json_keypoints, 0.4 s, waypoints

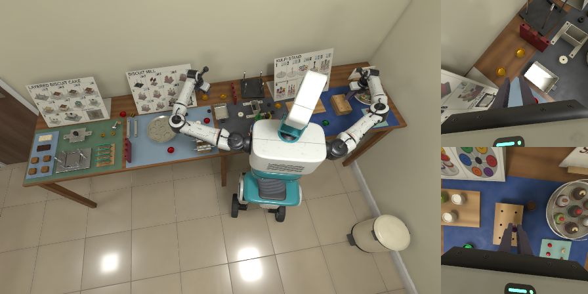R 597 -502 899, 15 3 -99, 21 -98 0, 12. L 505 457 964, 33 -18 -93, -47 -88 0, 26. Base. Camera -494 247 2175, 45 6 -89, 10 -100 -2
{"right": {"points": [578.2, -506.0, 1017.2, 593.2, -486.4, 898.7, 600.1, -518.0, 898.7]}, "left": {"points": [465.8, 478.1, 1075.3, 494.4, 436.5, 964.1, 516.0, 476.6, 964.0]}, "base": [0.0, 0.0, 0.000]}

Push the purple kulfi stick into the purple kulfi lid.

{"right": {"points": [577.2, -503.5, 1074.0, 593.5, -489.6, 955.5, 597.9, -509.5, 955.5]}, "left": {"points": [466.0, 478.2, 1075.5, 494.5, 436.6, 964.3, 516.1, 476.7, 964.2]}}
